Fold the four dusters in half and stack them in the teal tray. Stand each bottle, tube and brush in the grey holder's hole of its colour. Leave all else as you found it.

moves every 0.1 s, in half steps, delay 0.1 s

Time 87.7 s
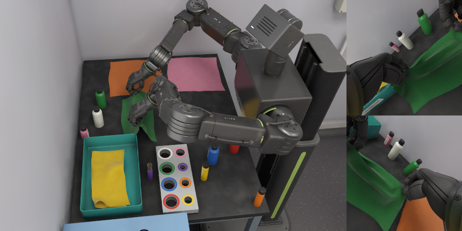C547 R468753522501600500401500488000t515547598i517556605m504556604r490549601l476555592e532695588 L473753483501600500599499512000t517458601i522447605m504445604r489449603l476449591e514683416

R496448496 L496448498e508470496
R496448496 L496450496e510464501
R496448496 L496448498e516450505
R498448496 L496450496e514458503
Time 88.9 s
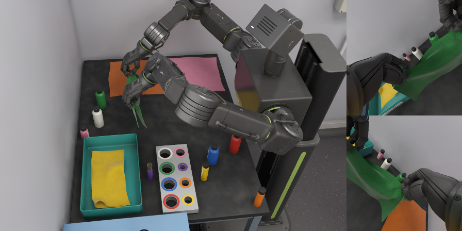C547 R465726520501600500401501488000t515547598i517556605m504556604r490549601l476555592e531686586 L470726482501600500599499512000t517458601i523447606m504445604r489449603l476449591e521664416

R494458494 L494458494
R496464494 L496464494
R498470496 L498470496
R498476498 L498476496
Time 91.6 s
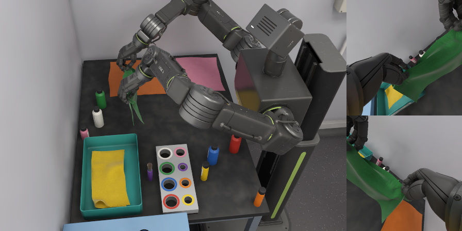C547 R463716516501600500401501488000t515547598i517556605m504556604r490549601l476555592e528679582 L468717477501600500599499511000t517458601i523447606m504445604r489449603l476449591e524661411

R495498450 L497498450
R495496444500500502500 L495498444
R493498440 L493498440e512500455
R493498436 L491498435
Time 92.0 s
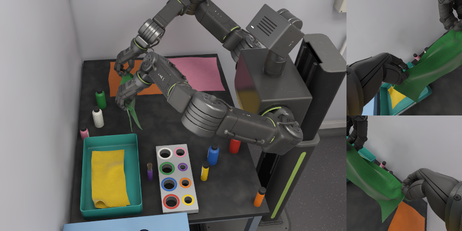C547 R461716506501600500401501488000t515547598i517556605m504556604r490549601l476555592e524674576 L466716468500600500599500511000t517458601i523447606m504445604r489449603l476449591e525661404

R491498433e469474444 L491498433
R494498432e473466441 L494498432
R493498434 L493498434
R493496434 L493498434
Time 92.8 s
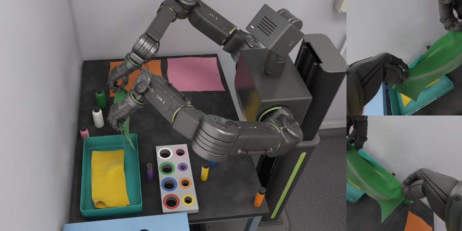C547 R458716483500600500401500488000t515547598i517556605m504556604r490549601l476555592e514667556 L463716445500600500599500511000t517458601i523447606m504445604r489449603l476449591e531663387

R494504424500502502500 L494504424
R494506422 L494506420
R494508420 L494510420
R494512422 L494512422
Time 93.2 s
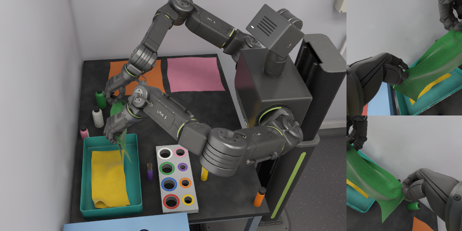C547 R456717470500600500401500489000t515547598i517556605m504556604r490549601l476555592e510667544 L461717431500600500599500511000t517458601i523447606m504445604r489449603l476449591e535665378

R496514426 L494514428e524518463
R496516432 L496514432e522516469
R497518442e491510439 L497516442
R499518452 L497520452
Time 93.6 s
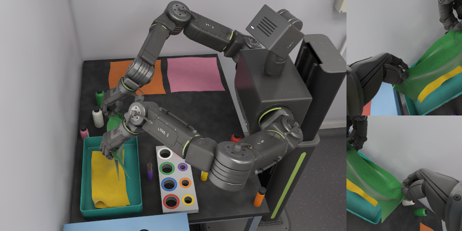C547 R455720456500600501401500489000t515547598i517556605m504556604r490549601l476555592e507668531 L460720418500600500599500511000t517458601i523447606m504445604r489449603l476449591e540669371

R500522466 L498524466
R501530478 L499530478
R501546488 L503544486
R502558492 L502558492
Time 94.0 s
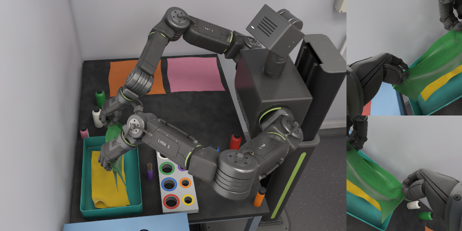C547 R454725450500600500401500489000t515547598i517556605m504556604r490549601l476555592e506670524 L459725411500600500599500511000t517458601i523447606m504445604r489449603l476449591e542672367

R502566494 L502564494
R504564496e486542493 L504564496
R506554500 L508552500
R512540503 L512542503e496514498
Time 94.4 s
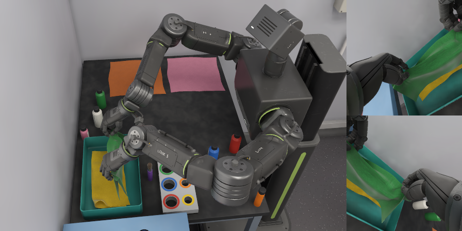C547 R455736449500600500401500489000t515547598i517556605m504556604r490549601l476555592e504675522 L459736410500600500599500511000t517458601i523447606m504445604r489449603l476449591e541677366

R520528505 L520528505e502504496
R526522505 L526522505
R526516505 L526516503
R524512503 L524512505
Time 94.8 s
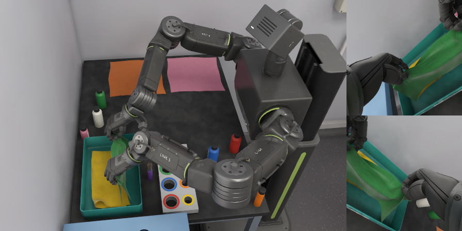C547 R458742449499600500401499489000t515547598i517556605m504556604r490549601l476555592e503678523 L463742410500600500599500512000t517458601i523447606m504445604r489449603l476449591e542678365

R518508503 L518508503
R512504505 L512504503
R508502504
Li494522491
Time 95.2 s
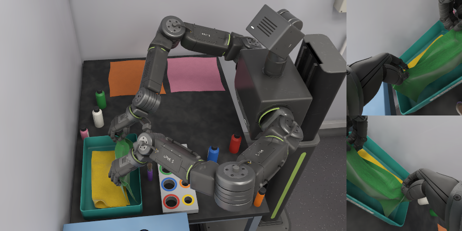C547 R460743449500600500401500489000t515547598i517556605m504556604r490549601l476555592e503679523 L465743410500600500599500512000t517458601i523447606m504445604r489449603l476449591e543679363

L504498504
hold
Lr500502499
L502498502t503476484
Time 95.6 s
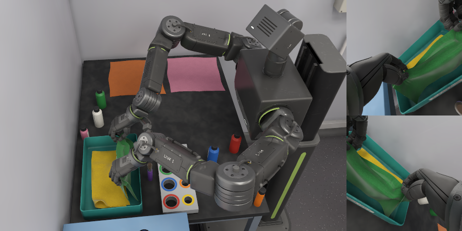C547 R461743449500600500401500489000t515547598i517556605m504556604r490549601l476555592e503679524 L465743411500600500599500512000t515458601i520447606m504445604r489449603l476449591e543679363

hold
R502498504 Li497523490r500501500
L502498504
R502500506
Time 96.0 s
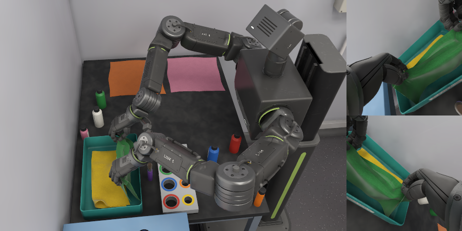C547 R461743449500600500401500489000t515547598i517556605m504556604r490549601l476555592e503679524 L465743411500600500599500512000t515458601i519446606m504445604r489450602l476449591e543679363

R502500504 Lt503476484
hold
hold
hold
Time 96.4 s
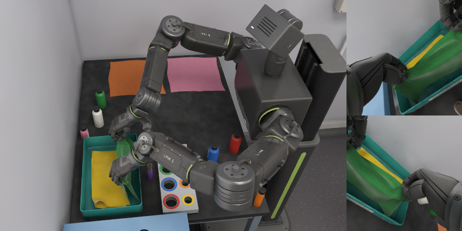C547 R461743450500600500401500489000t515547598i517556605m504556604r490549601l476555592e503679524 L465743411500600500599500512000t514458601i518446606m504445604r489450602l476449591e543679363

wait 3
R500498502 L500500502
R498500502 L498500502
R496502502 L496502502
R494504502500498500500 L492504502
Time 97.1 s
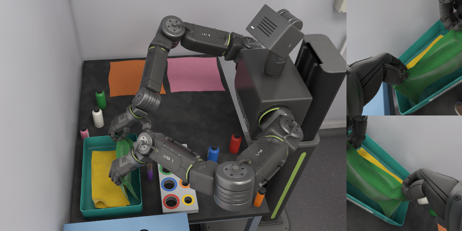C547 R460743450500600500401500489000t515547598i517556605m504556604r490549601l476555592e503679524 L465744411500600500599500512000t514458601i518446606m504445604r489450602l476449591e543679364

R490506499 L488506501
R486510499 L484508499
R480512499 L482512499
R478514499 L478514499
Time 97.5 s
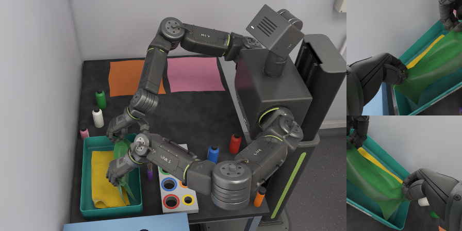C547 R458745449500600500401500488000t515547598i517556605m504556604r490549601l476555592e503680523 L462745411500600500599500512000t514458601i518446606m504445604r489450602l476449591e541680365

R476516499 L476516499
R476516499 L474516499500498502500
R474516499 L476516499
R474516499498500502500 L474516499500500504500
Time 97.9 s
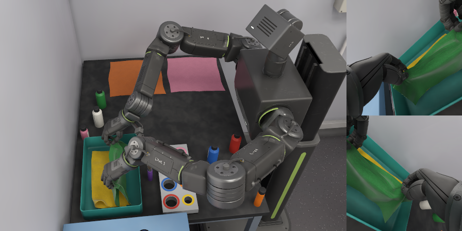C547 R453748449500600500401500488000t515547598i517556605m504556604r490549601l476555592e502683521 L458748410500600500599500512000t514458601i518446606m504445604r489450602l476449591e538682366

R476518499498500504500 L474516499
R476518499 L476518499498500504500
R476520499500500504500 L476518499
R476520499500500504500 L478520499500500504500e481510517
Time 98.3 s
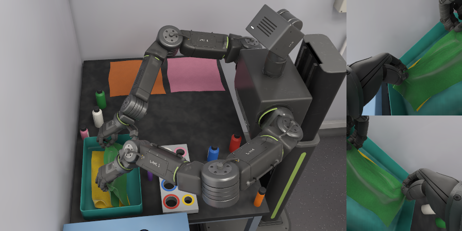C547 R449751448499600500401499488000t515547598i517556605m504556604r490549601l476555592e501686520 L453751410498600500599502512000t514457601i518446606m504445604r489450602l476449591e535684368

R478520499500500504500 L478520499500500504500
R478522501500500504500 L478520499500500504500
R480522501500500504500 L480522499500500504500
R480524499498500506500 L480524499500500504500
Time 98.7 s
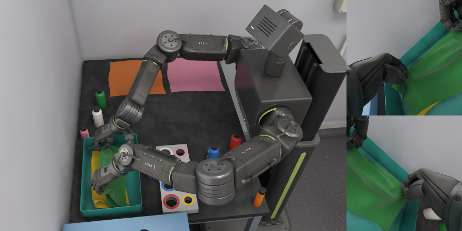C547 R444756448497600500401497488000t515547598i517556605m504556604r490549601l476555592e501690517 L449755409496600500599504512000t514457601i518446606m504445604r489450602l476449591e533686371

R482524499 L482524499500500506500
R482526499500500506500 L482524499498500506500
R486524499 L486524499
R488526499500500506500 L488526499498500504500
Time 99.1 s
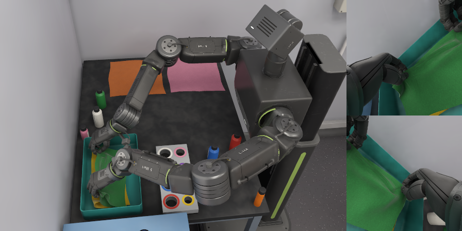C547 R440760447494600499401494488000t515547598i517556605m504556604r490549601l476555592e501693515 L445760409494600499599506512000t514457601i518446606m504445604r489450602l476449591e531689373

R490522501 L490524501500500506500
R492520502498500504500 L492520502
R496516502500500504500 L494516502500500504500
R498514502500500504500 L498512502500500504500
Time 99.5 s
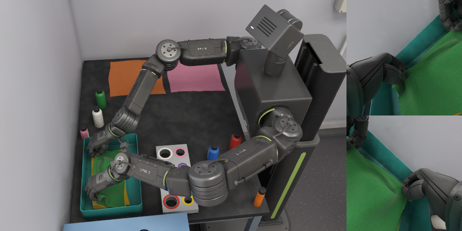C547 R438764447492600499401492488000t515547598i517556605m504556604r490549601l476555592e501697513 L443764408491600499599509512000t514457601i518446606m504445604r489450602l476449591e529693374

R500510502 L500510502
R500506502 L500508500
hold
hold
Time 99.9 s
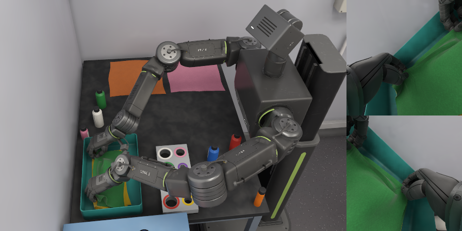C547 R438766447491600499401491488000t515547598i517557605m504556604r490549601l476555592e501698513 L442766408490599499599510512000t514457601i518446606m504445604r489450602l476449591e529694374

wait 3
R504500502t501513492i499482494m500493498r500501500 L504498502t503480487i498521492
R506498502498500502500t499498500i500490497m500497499r500505501l500503500 L508498502t500495497i499511496m500502499r500496500l500496501
R508498502t498479506i500499500m500501500r500508501l500505500 L510496503t499515503i500500499m499497501r500492500l500492500
R508498502t498473506i501503500m500503500r500508501l501506500 L510496503t499522504i501495500m499496502r500491500l500492500
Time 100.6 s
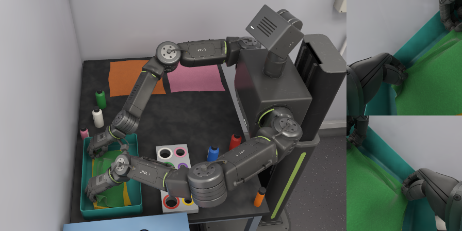C547 R438766447490600499401490488000t515547598i517556605m504556605r490551601l476555592e501698513 L442766408490599499599510512000t513458601i516446606m504445604r489449602l476448592e529694374

R506498502500502500500t498473505m500503501 Lt499523503i500493500m500496501l500494500
Rt499487502l500502500 Lt500513501i500495500
Rt500497500 Lt500504500
Rt500501500
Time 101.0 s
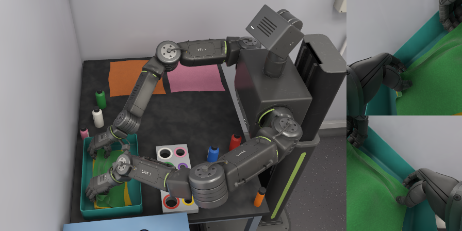C547 R439766447490599499401490488027t512519604i518559605m504559605r490559602l477561592e501698513 L443766408490599499599510512027t513481604i517441605m504441605r489441602l476439592e529694373

hold
hold
hold
R502492502 L502492502
R502484504 L502484500498500498500
